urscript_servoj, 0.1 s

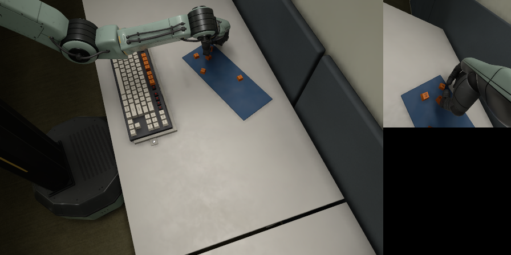R joints 23 35 66 32 -83 -60, 720 -148 832, -1 1 -100, 79 61 -1, 7, tips 22 38 129, 24 74 131, 8 52 89, -13 49 80. Torso joints 632. Camera 370 -762 1620, 16 41 -90, 89 -46 -5
servoj([0.4056, 0.6093, 1.1526, 0.5584, -1.4448, -1.0396])
rq_move(241)
set_thumb([0.022, 0.038, 0.129])
set_index([0.024, 0.074, 0.131])
set_middle([0.008, 0.052, 0.089])
set_ring([-0.013, 0.049, 0.080])
set_torso([0.632])

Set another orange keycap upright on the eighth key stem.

servoj([0.4059, 0.6056, 1.1477, 0.5626, -1.4298, -1.0488])
rq_move(240)
set_middle([0.008, 0.052, 0.090])
